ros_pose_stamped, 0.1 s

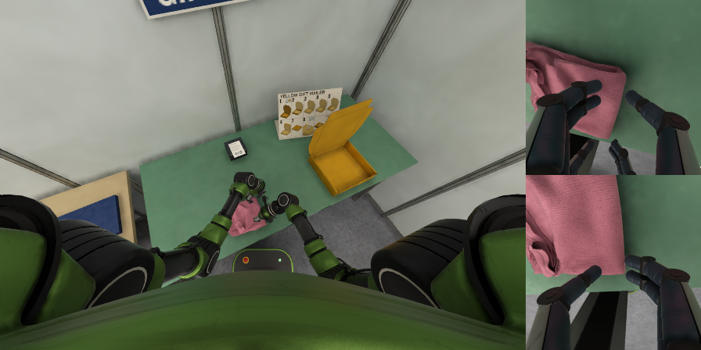R 327 -3 61, -1 18 -98, 32 -93 -18, 30, tips 0 -24 146, 12 23 147, -12 24 147. L 445 45 62, -14 12 -98, 45 -88 -17, 31, tips 0 24 146, 12 -23 146, -12 -24 147. Base. Head 0 62. Camera 97 0 993, 47 0 -88, 0 -100 0
right_pose: {position: {x: 0.3274, y: -0.0030, z: 0.0612}, orientation: {x: -0.983, y: -0.159, z: -0.012, w: 0.091}}
right_gripper: {position: 0.0304}
right_thumb: {thumb_x: 0.0000, thumb_y: -0.0243, thumb_z: 0.1455}
right_index: {index_x: 0.0115, index_y: 0.0228, index_z: 0.1466}
right_middle: {middle_x: -0.0115, middle_y: 0.0236, middle_z: 0.1467}
left_pose: {position: {x: 0.4453, y: 0.0450, z: 0.0620}, orientation: {x: -0.968, y: -0.236, z: 0.053, w: 0.074}}
left_gripper: {position: 0.0306}
left_thumb: {thumb_x: 0.0000, thumb_y: 0.0245, thumb_z: 0.1457}
left_index: {index_x: 0.0115, index_y: -0.0229, index_z: 0.1465}
left_middle: {middle_x: -0.0115, middle_y: -0.0236, middle_z: 0.1469}
base: {forward: 0.0000, left: 0.0000, turn_left: 0.000}
head: {pan: -0.001, tilt: 1.081}

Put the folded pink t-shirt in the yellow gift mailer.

right_pose: {position: {x: 0.3273, y: -0.0031, z: 0.0388}, orientation: {x: -0.983, y: -0.160, z: -0.010, w: 0.092}}
right_gripper: {position: 0.0302}
right_thumb: {thumb_x: 0.0000, thumb_y: -0.0249, thumb_z: 0.1456}
right_index: {index_x: 0.0115, index_y: 0.0236, index_z: 0.1467}
right_middle: {middle_x: -0.0115, middle_y: 0.0234, middle_z: 0.1467}
left_pose: {position: {x: 0.4452, y: 0.0449, z: 0.0384}, orientation: {x: -0.967, y: -0.237, z: 0.051, w: 0.075}}
left_gripper: {position: 0.0309}
left_thumb: {thumb_x: 0.0000, thumb_y: 0.0248, thumb_z: 0.1457}
left_index: {index_x: 0.0115, index_y: -0.0227, index_z: 0.1465}
left_middle: {middle_x: -0.0115, middle_y: -0.0242, middle_z: 0.1470}
base: {forward: -0.0001, left: 0.0001, turn_left: 0.000}
